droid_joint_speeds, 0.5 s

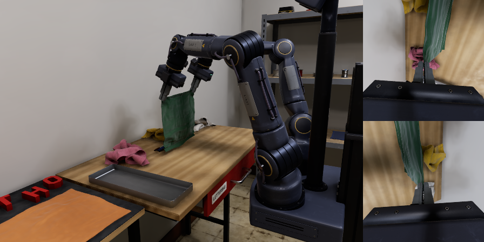R joints -22 20 6 73 -31 74 -63, 542 -127 1056, 43 1 -90, 90 1 43, 2. L joints -30 20 -5 74 -29 72 -62, 539 126 1055, 44 1 -90, -90 -2 -44, 2. Torso joints 358. Base. Camera -106 1013 1219, 52 -82 -24, -85 -53 -3

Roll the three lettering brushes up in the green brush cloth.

[-0.06, -0.26, 0.03, 0.28, 0.02, 0.06, 0.09, 0.97, -0.12, -0.25, 0.04, 0.27, -0.04, 0.10, 0.15, 0.97, 0.000, 0.000, 0.000, 0.000]
